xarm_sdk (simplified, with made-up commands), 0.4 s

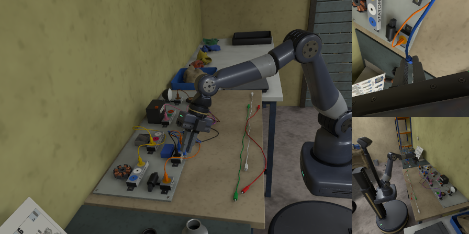R 593 314 139, 30 38 -87, -69 -55 -48, 12. Base. Camera 372 1089 684, 26 -85 -46, -96 -24 -11
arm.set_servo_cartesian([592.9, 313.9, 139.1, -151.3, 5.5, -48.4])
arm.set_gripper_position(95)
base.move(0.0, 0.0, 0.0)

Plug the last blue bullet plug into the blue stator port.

arm.set_servo_cartesian([643.6, 327.5, 142.8, -153.1, -8.0, -36.5])
arm.set_gripper_position(0)
base.move(-0.1, 0.2, 0.0)
